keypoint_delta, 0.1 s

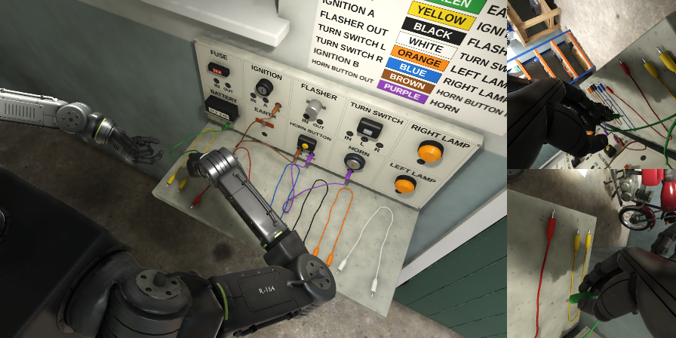R -126 758 497, 23 70 67, -95 30 1, 4, tips 12 30 104, 21 46 105, 6 46 105, -9 36 47, -18 35 43. L -259 703 518, 81 39 43, -33 -30 90, 21, tips 13 -23 104, 19 -56 105, 5 -56 105, -8 -34 55, -18 -33 50. Base. Camera 868, -1 84 54, 100 1 0

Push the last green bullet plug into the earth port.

R514538487520450527534458526t501512496i498494498m499494497r500500500l501499501 L512502497501499498501499498t500500500i500500500m500499500r500500499l500500500
